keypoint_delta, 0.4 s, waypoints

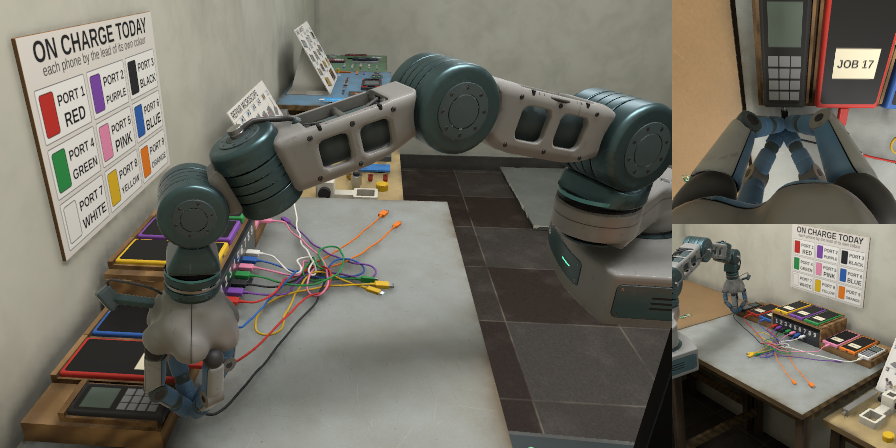R -172 481 521, -10 99 1, 75 7 66, 0, tips 0 -10 157, 13 0 156, 0 8 158, -9 0 159. Base. Camera 530, 0 42 91, 100 0 0

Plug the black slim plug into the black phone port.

R482495503515502496522500501t500524484i466500474m500461468r539500468 B500500500
